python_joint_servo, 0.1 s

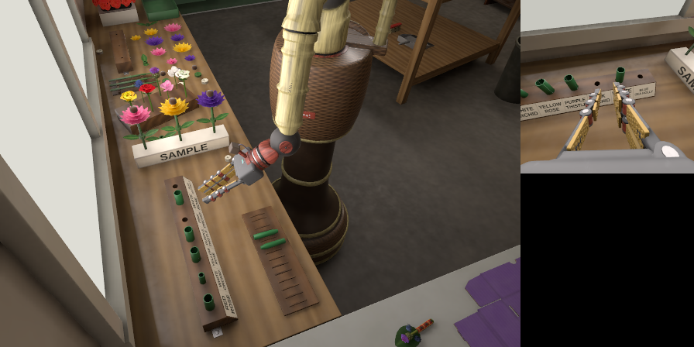R joints 0 29 59 75 -105 47 -22, 637 -196 961, 38 -70 -60, -87 -49 1, 25. Torso joints 417. Base. Camera 1239 149 1772, -65 -20 -73, -30 95 0
arm.servo_j([0.004, 0.503, 1.026, 1.307, -1.837, 0.813, -0.377])
arm.gripper.move(0.025)
torso.move(0.417)
base.move(0.000, 0.000, 0.000)

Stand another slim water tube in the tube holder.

arm.servo_j([-0.004, 0.542, 0.790, 1.401, -1.443, 0.542, -0.750])
